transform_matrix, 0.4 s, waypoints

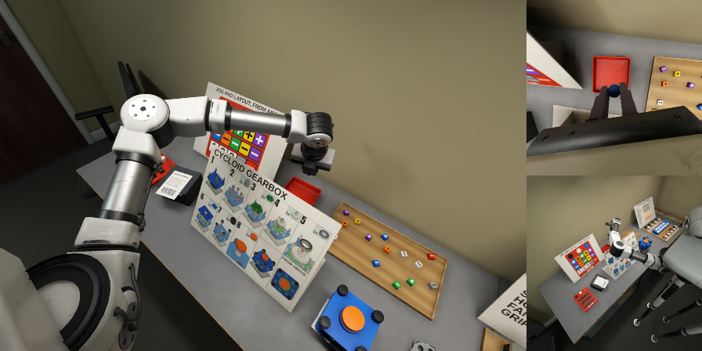R 838 -24 187, 33 11 -94, 35 -94 1, 20. Base. Camera 341 -230 727, 53 42 -74, 64 -77 2
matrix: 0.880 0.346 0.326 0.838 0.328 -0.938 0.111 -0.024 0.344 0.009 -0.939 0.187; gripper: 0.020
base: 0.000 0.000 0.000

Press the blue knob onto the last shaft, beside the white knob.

matrix: 0.708 0.656 0.262 0.803 0.620 -0.755 0.214 0.134 0.338 0.011 -0.941 0.235; gripper: 0.012
